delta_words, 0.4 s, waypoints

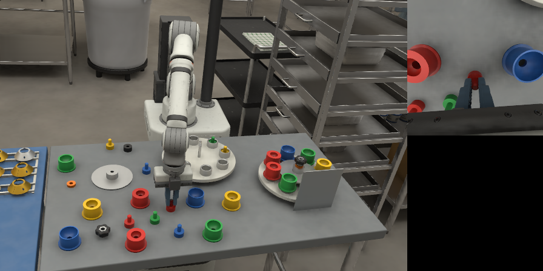R -17 877 1028, 0 100 -1, 98 0 21, 11. Base. Camera 912, 5 52 85, 100 -10 0

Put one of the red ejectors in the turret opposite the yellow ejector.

R up 13 away 9 close 11 B500500500
